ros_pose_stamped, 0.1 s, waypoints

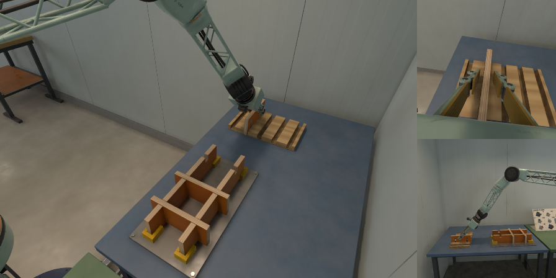R 1091 -452 84, 70 -1 -72, -1 -100 0, 43. Base. Camera 86 -778 743, 67 40 -63, 50 -86 -1
pose: {position: {x: 1.0909, y: -0.4523, z: 0.0845}, orientation: {x: 0.926, y: -0.007, z: 0.376, w: 0.001}}
gripper: {position: 0.0426}
base: {forward: 0.0000, left: 0.0000, turn_left: 0.000}

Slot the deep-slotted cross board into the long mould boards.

pose: {position: {x: 1.0927, y: -0.4522, z: 0.0778}, orientation: {x: 0.925, y: -0.008, z: 0.380, w: 0.004}}
base: {forward: 0.0000, left: -0.0001, turn_left: -0.001}
